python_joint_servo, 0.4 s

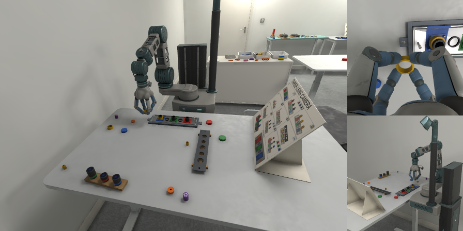R joints 90 -82 0 124 1 55 -51, 352 -209 82, 1 -1 -100, 74 67 0, 27, tips 0 -23 156, 23 0 156, 0 23 157, -23 0 156. Torso joints 580. Base. Camera 1165 189 568, -82 -23 -52, -23 97 -7
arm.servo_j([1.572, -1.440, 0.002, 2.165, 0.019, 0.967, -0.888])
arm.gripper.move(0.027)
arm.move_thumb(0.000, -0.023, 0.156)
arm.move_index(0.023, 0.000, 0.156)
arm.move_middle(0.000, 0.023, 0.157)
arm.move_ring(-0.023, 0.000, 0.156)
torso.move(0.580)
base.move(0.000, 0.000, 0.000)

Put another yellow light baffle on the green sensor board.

arm.servo_j([1.438, -1.642, -0.143, 2.261, 0.011, 1.022, -0.657])
arm.gripper.move(0.012)
arm.move_thumb(0.000, -0.009, 0.150)
arm.move_index(0.003, 0.000, 0.147)
arm.move_middle(0.000, 0.003, 0.146)
arm.move_ring(-0.004, 0.000, 0.147)
